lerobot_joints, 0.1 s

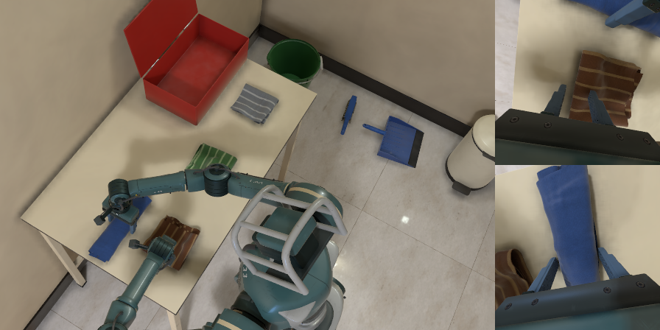R joints 77 -6 -73 38 -106 85 -50, 585 42 16, 1 14 -99, 100 3 1, 76. L joints 100 35 -109 120 -100 66 88, 404 80 42, 18 -13 -97, 0 -99 14, 43. Torso joints 313. Base. Camera -18 490 1758, 18 -44 -88, -86 -50 7
{"right_j1.pos": 77.3, "right_j2.pos": -6.5, "right_j3.pos": -73.4, "right_j4.pos": 37.9, "right_j5.pos": -106.2, "right_j6.pos": 85.2, "right_j7.pos": -49.6, "right_grip.pos": 69, "left_j1.pos": 99.6, "left_j2.pos": 35.1, "left_j3.pos": -109.2, "left_j4.pos": 119.5, "left_j5.pos": -100.1, "left_j6.pos": 65.6, "left_j7.pos": 87.6, "left_grip.pos": 39, "t1.pos": 312.9, "forward.pos": 0.0, "left.pos": 0.0, "turn_left.pos": 0.0}

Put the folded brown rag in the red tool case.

{"right_j1.pos": 77.3, "right_j2.pos": -6.4, "right_j3.pos": -73.4, "right_j4.pos": 37.9, "right_j5.pos": -106.2, "right_j6.pos": 85.2, "right_j7.pos": -49.6, "right_grip.pos": 65, "left_j1.pos": 99.6, "left_j2.pos": 35.1, "left_j3.pos": -109.2, "left_j4.pos": 119.5, "left_j5.pos": -100.1, "left_j6.pos": 65.6, "left_j7.pos": 87.6, "left_grip.pos": 39, "t1.pos": 312.9, "forward.pos": 0.0, "left.pos": 0.0, "turn_left.pos": 0.0}
